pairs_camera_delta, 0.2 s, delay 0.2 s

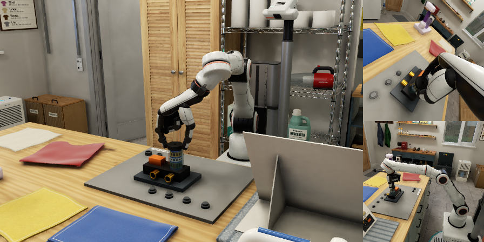R -22 75 1232, 1 96 27, -95 -8 32, 27, tips 21 34 176, 22 101 178, 9 64 89, -14 61 79, -31 60 72. Base. Camera 578, -2 -96 -29

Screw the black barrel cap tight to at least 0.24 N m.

position x=+0 y=+0 z=-1 rotation rx=+1.1 ry=+15.6 rz=+4.2 grip=-16 thumb thumb_x=+3 thumb_y=+16 thumb_z=-4 index index_x=+2 index_y=-18 index_z=-4 middle middle_x=+0 middle_y=+0 middle_z=+0 ring ring_x=-1 ring_y=+0 ring_z=+0 little little_x=+1 little_y=+0 little_z=+0 | base forward=+0 left=+0 turn_left=+0.0
